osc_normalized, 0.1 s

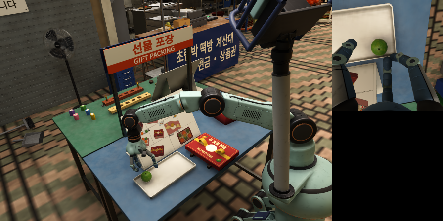R 400 541 89, -13 11 -99, 61 79 0, 55, tips 0 -80 145, 12 7 146, 10 -6 127. Base. Camera -350 893 877, 69 -50 -52, -63 -77 -9

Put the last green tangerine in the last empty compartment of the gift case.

[0.000, -0.002, -0.006, 0.000, 0.000, 0.000, 0.23, 0.000, 0.000, 0.000, 0.000, 0.000, 0.000, 0.000, 0.000, 0.000, 0.000, 0.000, 0.000]
